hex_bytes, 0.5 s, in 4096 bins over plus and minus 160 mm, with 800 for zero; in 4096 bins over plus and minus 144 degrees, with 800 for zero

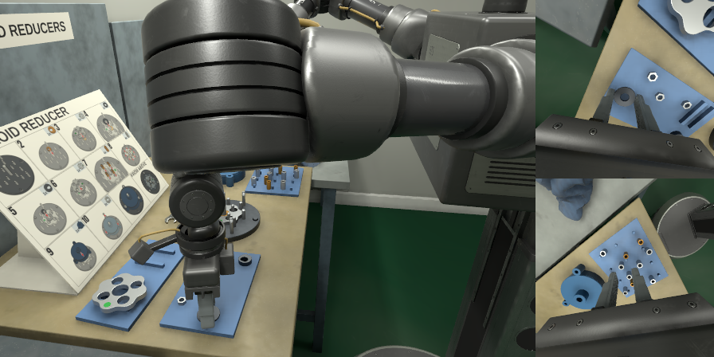R 25 349 966, 0 100 0, 86 0 -51, 25. L -95 436 434, 0 100 -1, -12 1 99, 36. Base. Camera 1306, 0 43 90, 100 0 0

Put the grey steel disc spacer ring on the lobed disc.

800800800800800800C5A7EA98A61A7FF80081AC8A800800800
